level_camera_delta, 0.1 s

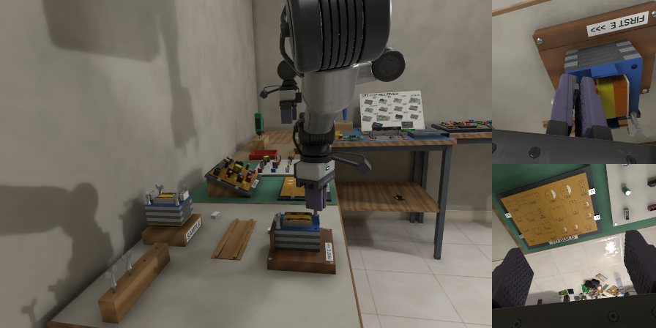R 154 126 1125, 0 100 0, 30 0 95, 94. L 143 270 645, -1 100 1, -59 0 -80, 7. Base. Camera 379, -2 25 97, 100 7 0

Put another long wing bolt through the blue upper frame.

R500499500 L499502500500555500493 B500500500
